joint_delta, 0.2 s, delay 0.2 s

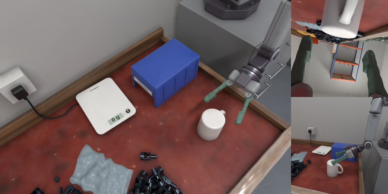R joints -59 87 87 49 -55 -4, 390 381 131, 84 19 -52, -21 98 2, 100. Camera 736 553 716, -24 -49 -83, -85 52 -6

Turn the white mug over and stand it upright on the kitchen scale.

R521594385489516484500
